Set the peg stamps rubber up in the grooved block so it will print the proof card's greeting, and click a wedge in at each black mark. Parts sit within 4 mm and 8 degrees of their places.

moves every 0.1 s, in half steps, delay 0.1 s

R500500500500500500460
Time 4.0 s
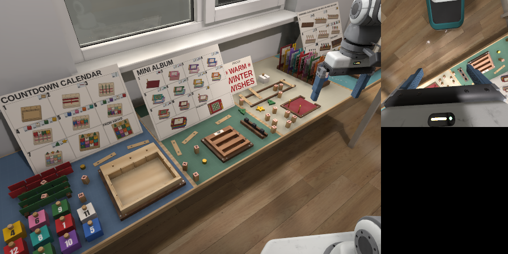C541 R603599392500600500400500492110e599520301

R502508507500498500460
R503520520500496500460
R506542542500490500460
R510566565500484500460
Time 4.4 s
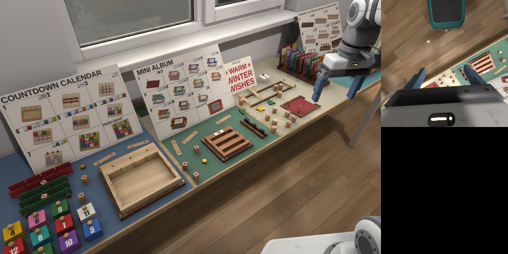C541 R604602395500600499401500489091e599520304

R513586587500480500460
R517600603500476500460
R518604611503472500460
R518606611503472500500
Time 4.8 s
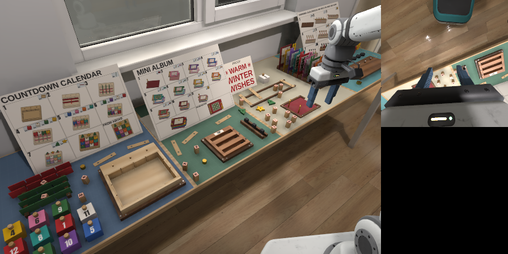C541 R607621414500600499404500473055e600524326

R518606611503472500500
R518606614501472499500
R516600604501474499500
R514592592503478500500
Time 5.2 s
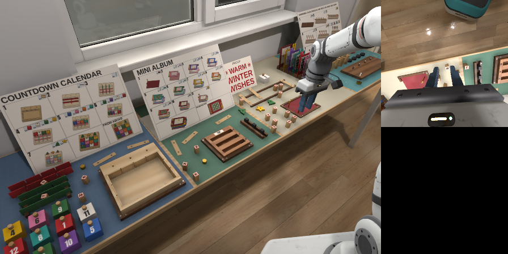C541 R611644439500600499411500453029e603538355

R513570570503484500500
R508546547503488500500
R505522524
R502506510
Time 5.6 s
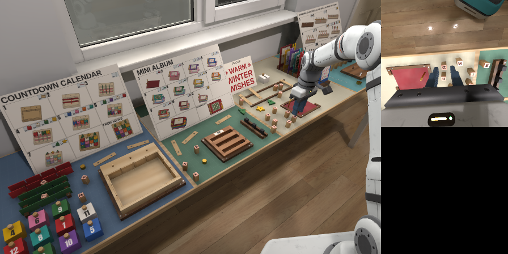C541 R613658452500600500417500444029e605552371

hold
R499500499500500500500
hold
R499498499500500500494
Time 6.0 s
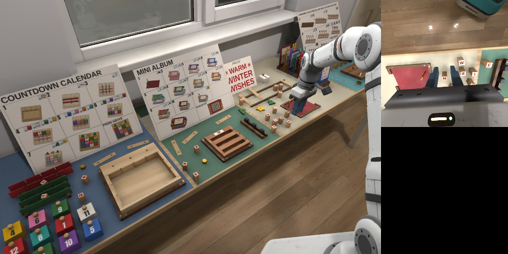C541 R613658452500600500417500444029e605553372

R490488499500498500500
R476478496500496500500
R455484492500494500500
R436498491500492500500
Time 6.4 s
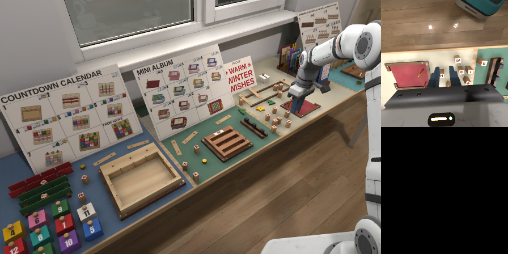C541 R610655452500600500419500442023e604552371

R440512493500492500500
R457518495500494500500
R479516496500496500500
hold
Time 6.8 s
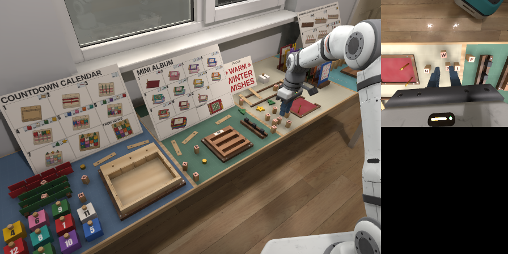C541 R598658450500600500422500438023e598551371

hold
hold
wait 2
R494508500
R487520499
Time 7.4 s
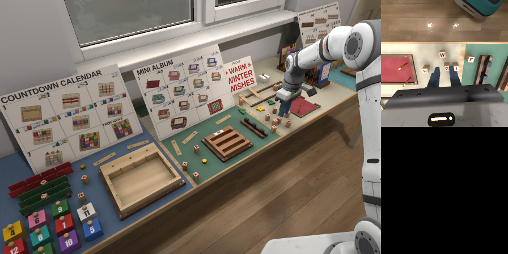C541 R598658450500600500422500437023e598551371

R489526497
R494524497
R499520499
R500518500
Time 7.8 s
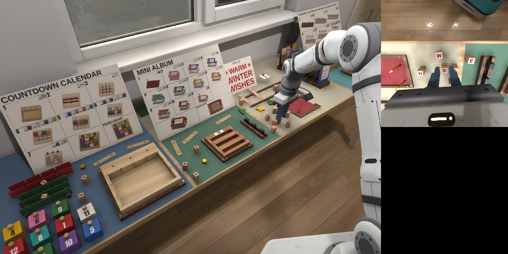C541 R596663450500600500422500438023e597553372

R500520500
R499520499499500501484
hold
R500520500
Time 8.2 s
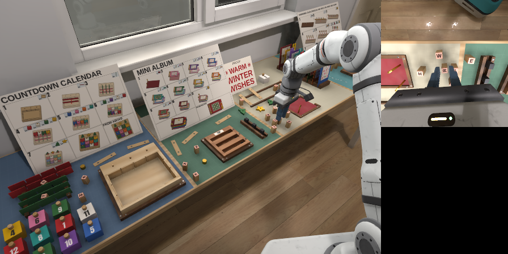C541 R596663450499600500422499437023e597554373

hold
R499520501
hold
hold
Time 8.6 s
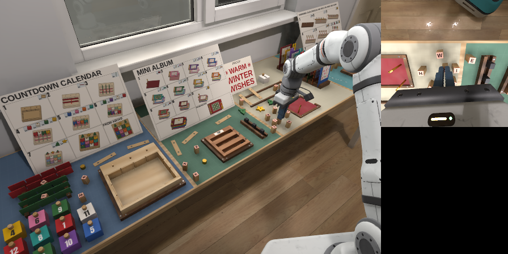C541 R597663450499600500422500438004e597554373

hold
R497504497
R496486496499498499500
R493458493500496500500
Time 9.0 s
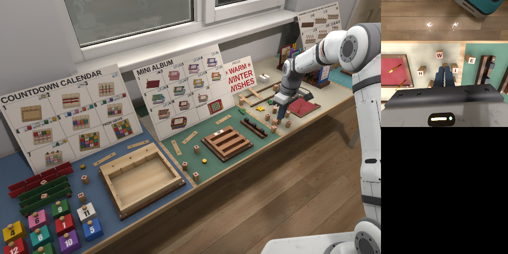C541 R596663450500600500422500437004e597554373

R484438488500494500526
R464456471500484500500
R438482452500474500500
R415496432500464500500
